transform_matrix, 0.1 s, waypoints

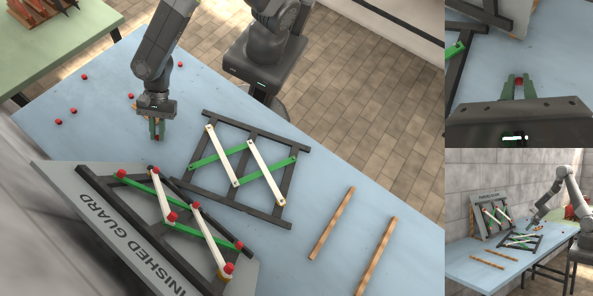R 589 -116 868, 56 24 -79, 40 -92 0, 16. Camera 794 208 1564, -37 -17 -91, -52 85 5
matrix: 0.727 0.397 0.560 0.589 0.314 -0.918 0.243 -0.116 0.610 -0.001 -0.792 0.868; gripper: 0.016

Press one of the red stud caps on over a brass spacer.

matrix: 0.724 0.405 0.559 0.587 0.321 -0.914 0.247 -0.115 0.611 0.000 -0.791 0.881; gripper: 0.000
